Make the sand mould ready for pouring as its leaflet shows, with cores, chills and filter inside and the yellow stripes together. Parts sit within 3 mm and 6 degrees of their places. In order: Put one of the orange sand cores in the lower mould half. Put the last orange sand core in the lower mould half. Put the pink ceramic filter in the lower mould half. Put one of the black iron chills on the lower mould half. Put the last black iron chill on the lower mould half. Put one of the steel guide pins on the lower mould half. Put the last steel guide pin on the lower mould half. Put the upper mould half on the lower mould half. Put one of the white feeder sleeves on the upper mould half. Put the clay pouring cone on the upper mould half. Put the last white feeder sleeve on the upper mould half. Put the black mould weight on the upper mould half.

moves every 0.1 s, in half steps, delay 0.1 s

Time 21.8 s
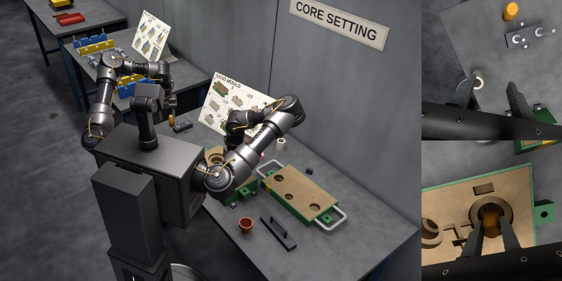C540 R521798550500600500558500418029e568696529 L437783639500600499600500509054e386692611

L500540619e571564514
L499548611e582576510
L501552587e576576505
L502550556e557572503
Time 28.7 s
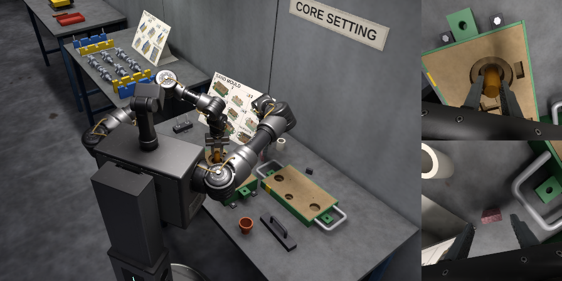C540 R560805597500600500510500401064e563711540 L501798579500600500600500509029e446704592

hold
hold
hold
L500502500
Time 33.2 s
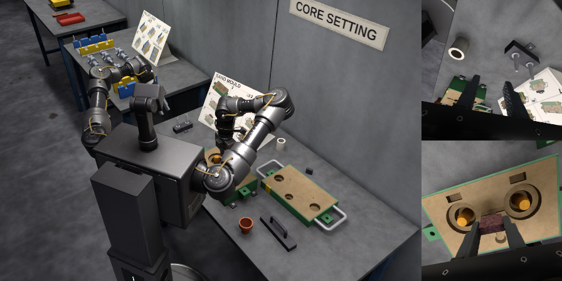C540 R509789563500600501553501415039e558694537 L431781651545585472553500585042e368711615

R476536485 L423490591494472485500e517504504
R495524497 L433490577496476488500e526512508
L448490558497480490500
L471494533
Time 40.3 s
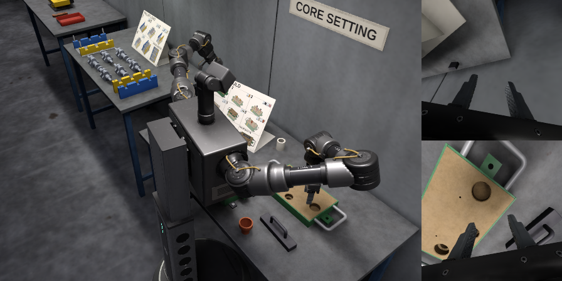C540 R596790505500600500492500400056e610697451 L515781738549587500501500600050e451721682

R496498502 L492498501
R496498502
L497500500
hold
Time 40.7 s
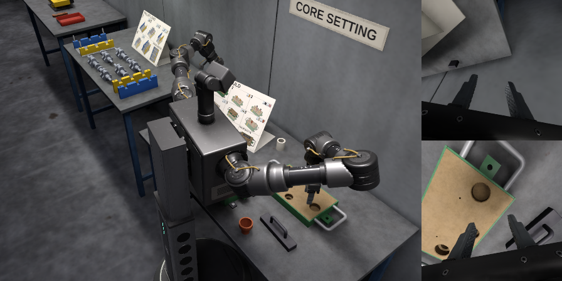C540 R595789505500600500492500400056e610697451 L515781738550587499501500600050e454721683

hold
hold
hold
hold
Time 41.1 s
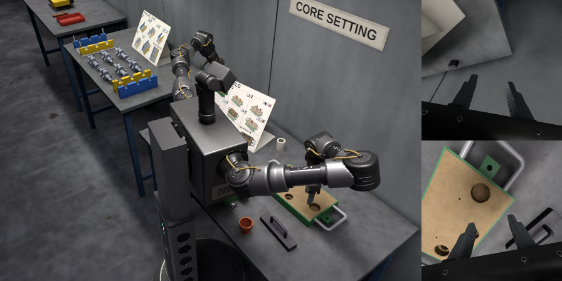C540 R596789505500600500492500400056e610697451 L516781738550587499501500600050e454721683

hold
L512518495500492506500 B500500500
L526536488499482510500
L539556483500474516500
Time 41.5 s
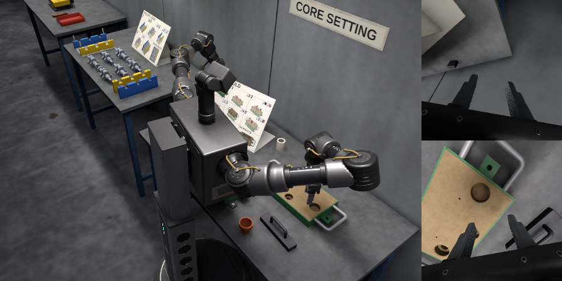C540 R596789505500600500491500400056e610697451 L517783737548588501498500600050e454721683

L544562480499468520500
L549564474497466521500
L550556467496466520500
L548542457496468517500
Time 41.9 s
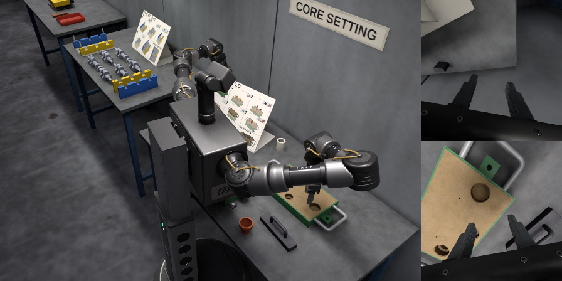C540 R596789505500600500491500400056e610697451 L526794733536593508478500598050e458724684

L546528450495468515500
L544516443495470515500
L544510440494472513500
L544508440494474513500
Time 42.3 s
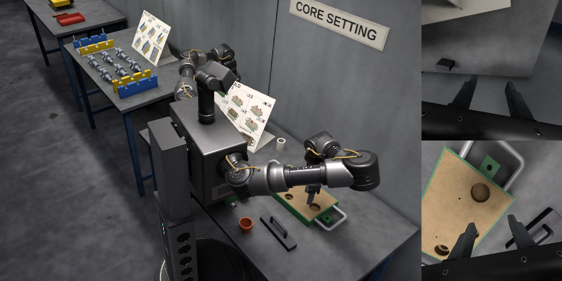C540 R596789505500600500492500400056e610697451 L534800724524596511458500591050e466725685

L540510442494478510500e547494498
L536512444495488509500
L532516445496496507500
L529518446495506506500
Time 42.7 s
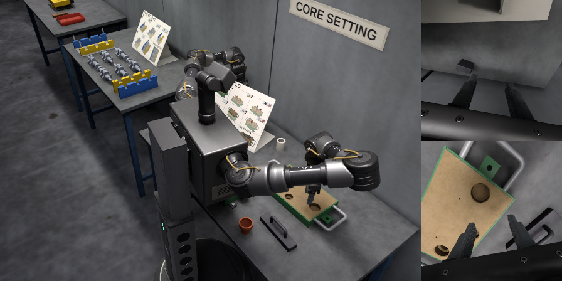C540 R596789505500600500492500400056e610697451 L542802713516598510448499585050e474724684

L527522447496512505500
L524522452496516505500
L520522456497516503500
L514512472499510502500
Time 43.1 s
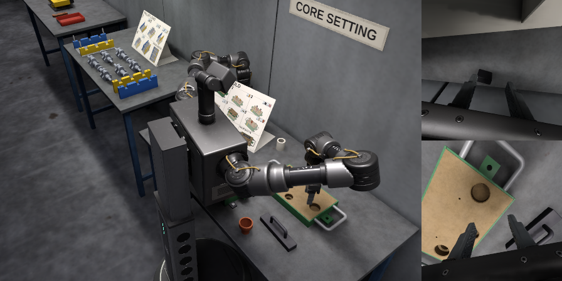C540 R596789505500600500492500400056e610697451 L547806703513599507454500589050e480726684

L506506487
hold
hold
hold
L508510507501500496500
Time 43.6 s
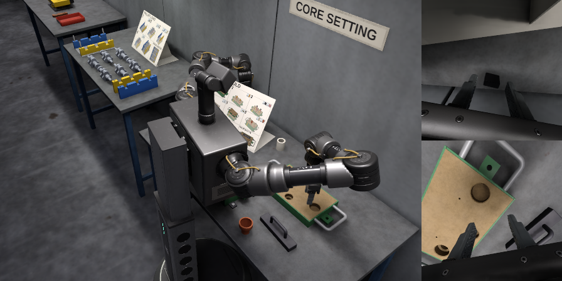C540 R596789505500600500492500400056e610697451 L548807700513599506457500590050e482727684

L515518513504502493500
L517526517505502491500
L515526513504502493500
L511528509
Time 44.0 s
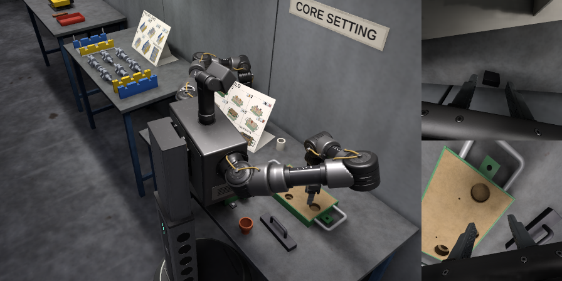C540 R596789505500600500491500400056e610697451 L550810702516598508458500591050e482728684

L507524504501500498468
L506516500
hold
hold
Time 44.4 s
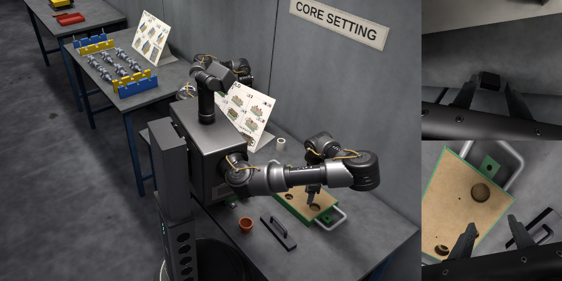C540 R596789505500600500491500400056e610697451 L552815704518598509458500591041e483731684

hold
hold
L498496499
L494480498500498500500
L487462499499496502500
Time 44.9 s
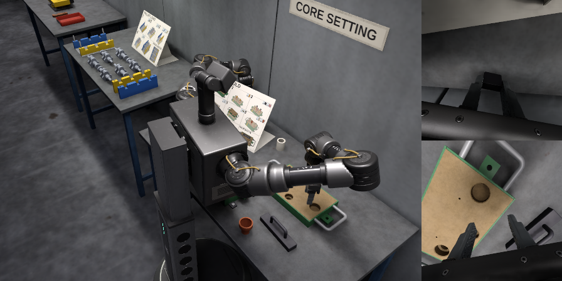C540 R596789505500600500491500400056e610697451 L552815703518598509458500591031e483731684

Re500498500 L475450507497492503500e485470502
L463448518496486507500
L459454536498486506500
L460462550499488502500e477476502
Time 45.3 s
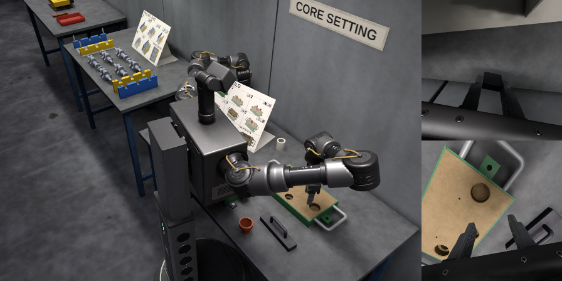C540 R596789505500600500492500400056e610696451 L547806705515599508452500588031e480726684

L458472564501496496500e466480502
L455476570504506493500e458486503
L451480571506518490500e451496502
L448480572508528488500e449498501
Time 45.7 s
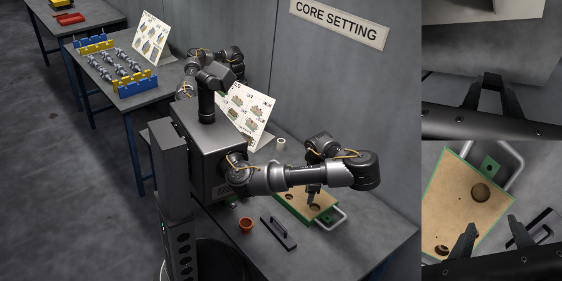C540 R596789505500600500491500400056e610696451 L539800717518598509452500588031e474723684

L447480570506532487500e446498501
L445476569506536484500
L445466561506536481500
L442456548507536480500
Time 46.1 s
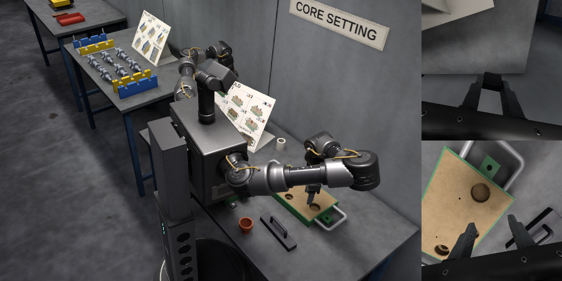C540 R596789505500600500492500400056e610696451 L529796731529595508472501596031e465722684

L444440531507534477500
L445434518504532477500
L455436509501526477500
L466450505500520482500
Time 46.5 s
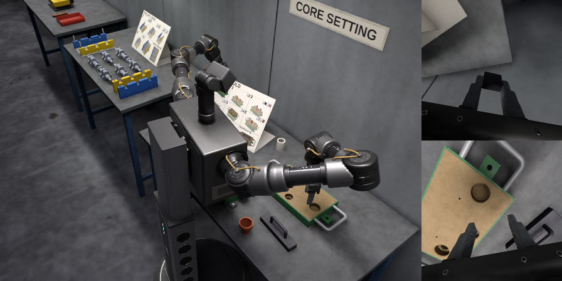C540 R596789505500600500492500400056e610696451 L518785736544590503493500600031e455721683

L482472503501512490500
L494488500
L500498500500502500500
hold
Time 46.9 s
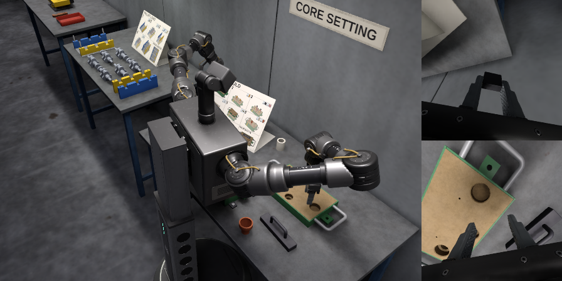C540 R596789505500600500491500400056e610696451 L515781737550587500501500600031e451721683

hold
hold
B498500503
B492500513
L498498499 B483500529
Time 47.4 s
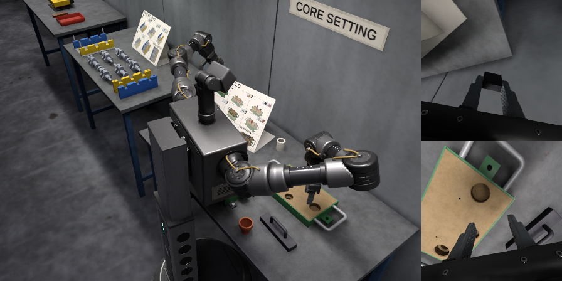C540 R596789505500600500492500400056e610696451 L514781737550587500501500600031e451721683

R494498500 L491498498 B474499544
L486496498 B467498556
R493496501 L487496499 B461498566
B457497572
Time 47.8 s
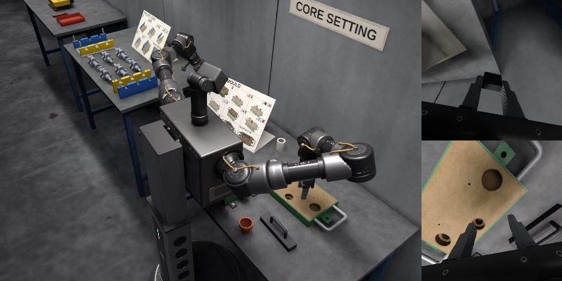C540 R589790514500600500503500400056e609697462 L482781735549587505489500599031e425721674

L497496497 B455497574
L499496498500498500500 B455497575
L499498498 B457497571
B462498565
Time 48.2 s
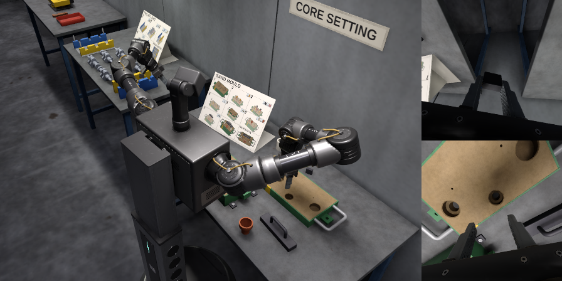C540 R572789528500600500524500403056e604696481 L420781721547587516469500595031e379721650

L504500498 B467498555
L509498500 B474499543
B483499529
R504502499 L508498503 B493500513
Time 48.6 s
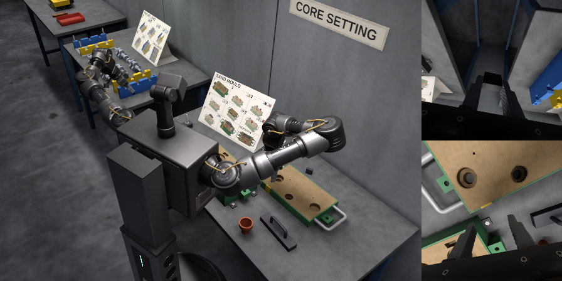C540 R558789536500600500540500408056e597696496 L376781702544587523453500588031e347721624

R506502500 L510500505
hold
L503500501500502500500
L497498497
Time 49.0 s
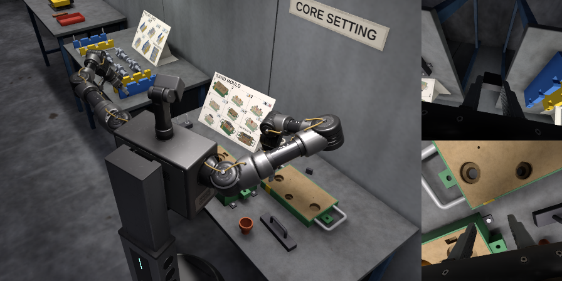C540 R557790537500600500542500409056e596696497 L372781699543587524451500587031e343721621

R497498497
hold
hold
hold
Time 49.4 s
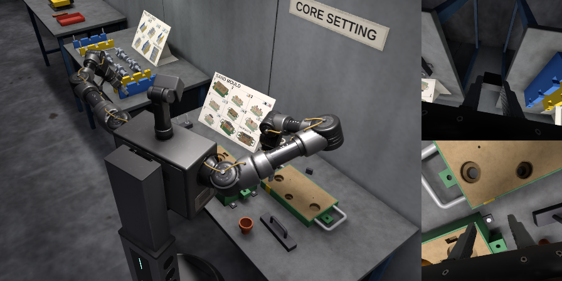C540 R556789537500600500542500409056e596696497 L371781699544587524452500588031e343721621

hold
hold
R524504513500494500500 L516500484500510500500
R552510528500488500500 L536500470499522503500
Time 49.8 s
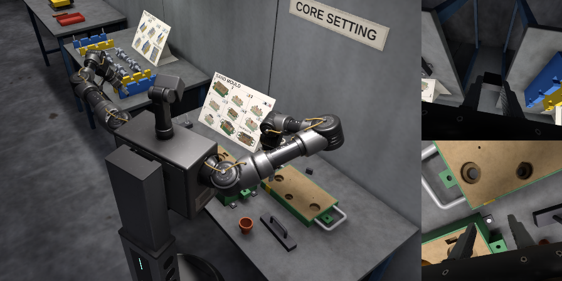C540 R556789537500600500542500409056e596697497 L372781699544587524452500588031e343721621

R582516545500482500500 L556502455499532503500
R598518555500480500500 L568502446499538504500
R604520559500478500500e504514505 L570504439499542504500
R604520559502476499500 L570502439498544505500
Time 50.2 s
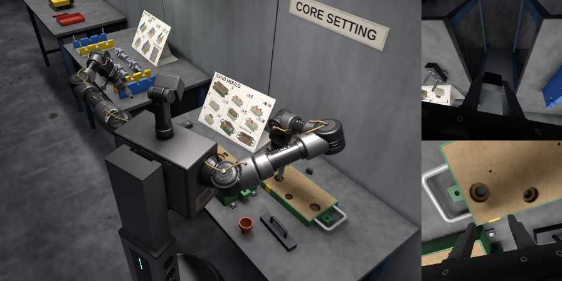C540 R569792545500600500551500414056e598700496 L381781692546588516468500595031e342721620

R604518561501476497500 L568502440497542503500
R607518562501476497500 L570502441499544503500
R607520562501476497500 L570504439499542503500e513488508
R604522561502476499500 L570502441499544504500e515482512
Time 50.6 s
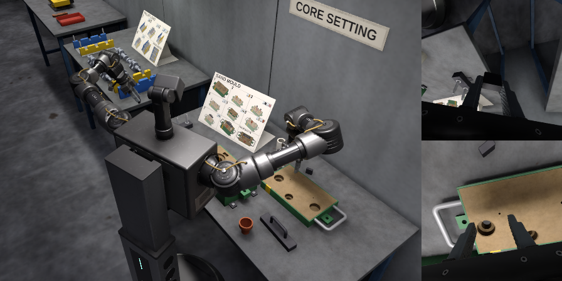C540 R589796556500600500563500423056e597703500 L394782681546589502496500600031e343721621

R604526561502476499500 L570502439499544504500e517478513
R599534558501476497500 L568502440501544504500e522482515
R577542543501478497500e480548562 L569502442501542504500e528480520
R551546531501482497500 L569502442501542504500e533480520
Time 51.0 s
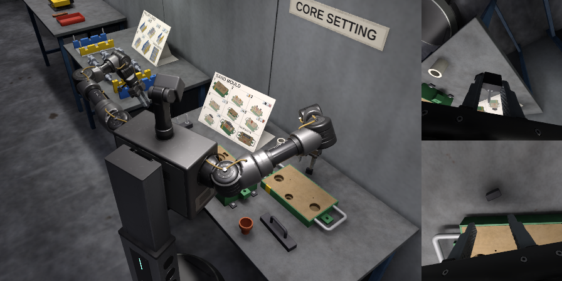C540 R608801567499600500575500433056e594708512 L407783669542590490524500597031e347718624

R524532513502488499500 L566502441501542504500e537476521
R508514506 L568502440501542504500e540474522
L566502441501542504500
R498498501499500498500 L567502443501542502500
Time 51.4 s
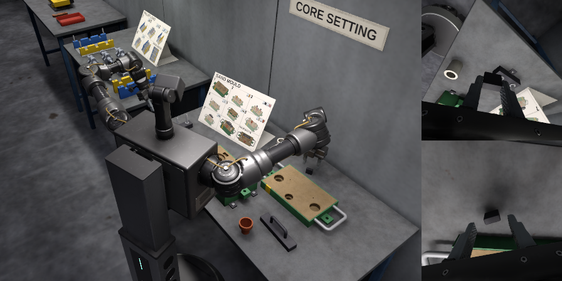C540 R615807571499600500580500441056e592714518 L420783658535592480550500587031e353713627

L565502443503542501500
L565502445503544501500
L567502444503544503500
L567502444503542503500
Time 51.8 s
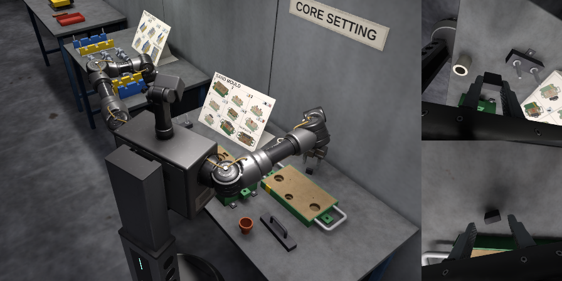C540 R615807571500600500580500441056e592714518 L432784648526593473572500569031e363710632

R502500499 L567502443503542503500e574478523
L565504443503542501500e575478520
R500500500 L565504445503542501500
L566504447504542501500
